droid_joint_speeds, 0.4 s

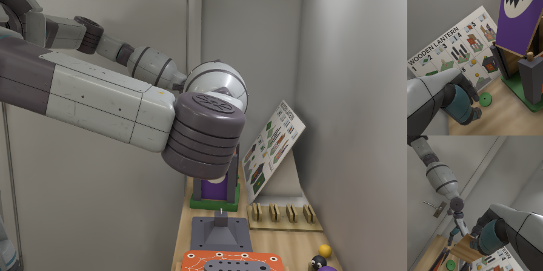R joints 80 20 -82 104 50 -28 25, 601 299 1140, 19 51 -84, 28 79 54, 0, tips 22 49 153, 31 68 155, 6 69 154. L joints 92 74 -109 91 90 -28 -3, 666 512 930, 0 0 -100, -94 34 0, 16, tips 21 -39 153, 30 -76 155, 6 -77 155. Torso joints 562. Base. Camera 335 -972 1414, 17 95 -27, 98 -17 2

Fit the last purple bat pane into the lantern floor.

[0.07, -0.03, -0.04, -0.03, 0.07, -0.07, -0.02, 1.00, 0.000, 0.000, 0.000, 0.000, 0.000, 0.000, 0.000, 0.000, 0.000, 0.00, 0.00, 0.00, -0.01, 0.01, 0.00, -0.01, 0.86, 0.000, 0.000, 0.000, 0.000, 0.000, 0.000, 0.000, 0.000, 0.000, 0.000, 0.000, 0.000, 0.000]
